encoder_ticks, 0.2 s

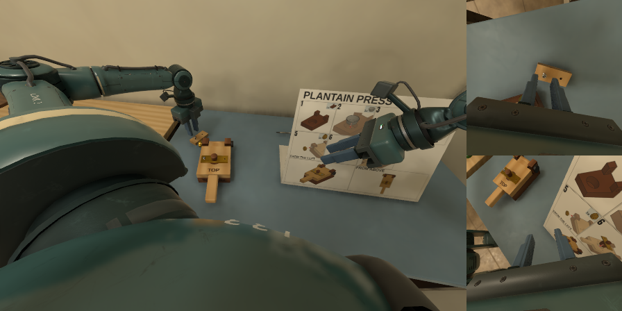R joints 105 26 -101 99 -58 51 -31, 435 48 188, -6 60 -80, 100 7 -2, 38. L joints 46 94 -57 104 90 -78 -70, 350 509 62, 1 1 -100, 99 17 2, 24. Torso joints 399. Base. Head 42 48. Camera 88 53 465, 50 45 -74, 67 -74 0
3239,2349,897,3170,1384,2633,1694,38,2573,3120,1403,3227,3067,1155,1252,24,399,0,0,2048,2526,2595

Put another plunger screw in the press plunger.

3239,2350,897,3170,1383,2633,1694,38,2557,3108,1390,3224,3054,1182,1260,19,399,0,0,2048,2526,2595
